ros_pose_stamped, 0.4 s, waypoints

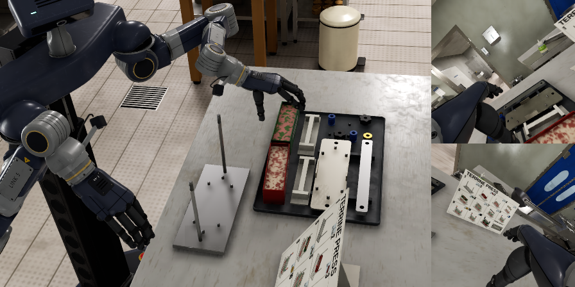R 468 -345 339, 0 0 -100, 100 0 0, 96, tips 15 -12 123, 21 106 124, 4 106 125, -13 107 122, -28 104 102. L 524 249 220, 37 12 -92, -88 -27 -39, 96, tips 15 12 123, 21 -106 124, 4 -106 125, -13 -107 122, -28 -104 102. Base. Camera 1067 -862 1151, -44 63 -64, 86 50 -10
right_pose: {position: {x: 0.4683, y: -0.3447, z: 0.3386}, orientation: {x: -0.707, y: -0.707, z: 0.000, w: 0.002}}
right_gripper: {position: 0.0960}
right_thumb: {thumb_x: 0.0149, thumb_y: -0.0120, thumb_z: 0.1231}
right_index: {index_x: 0.0211, index_y: 0.1056, index_z: 0.1242}
right_middle: {middle_x: 0.0040, middle_y: 0.1063, middle_z: 0.1253}
right_ring: {ring_x: -0.0125, ring_y: 0.1067, ring_z: 0.1216}
right_little: {little_x: -0.0281, little_y: 0.1044, little_z: 0.1022}
left_pose: {position: {x: 0.5235, y: 0.2490, z: 0.2205}, orientation: {x: -0.788, y: 0.583, z: -0.116, w: 0.161}}
left_gripper: {position: 0.0960}
left_thumb: {thumb_x: 0.0151, thumb_y: 0.0120, thumb_z: 0.1231}
left_index: {index_x: 0.0211, index_y: -0.1057, index_z: 0.1242}
left_middle: {middle_x: 0.0040, middle_y: -0.1062, middle_z: 0.1253}
left_ring: {ring_x: -0.0125, ring_y: -0.1069, ring_z: 0.1215}
left_little: {little_x: -0.0281, little_y: -0.1044, little_z: 0.1022}
base: {forward: 0.0000, left: 0.0000, turn_left: 0.000}

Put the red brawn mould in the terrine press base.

right_pose: {position: {x: 0.4590, y: -0.3427, z: 0.3430}, orientation: {x: -0.694, y: -0.719, z: -0.008, w: -0.002}}
left_pose: {position: {x: 0.5230, y: 0.2449, z: 0.2088}, orientation: {x: -0.791, y: 0.582, z: -0.121, w: 0.144}}
left_thumb: {thumb_x: 0.0151, thumb_y: 0.0080, thumb_z: 0.1241}
left_index: {index_x: 0.0211, index_y: -0.1007, index_z: 0.1252}
left_middle: {middle_x: 0.0040, middle_y: -0.1012, middle_z: 0.1253}
left_ring: {ring_x: -0.0125, ring_y: -0.1019, ring_z: 0.1216}
left_little: {little_x: -0.0281, little_y: -0.1014, little_z: 0.1042}
base: {forward: 0.0002, left: -0.0002, turn_left: 0.000}
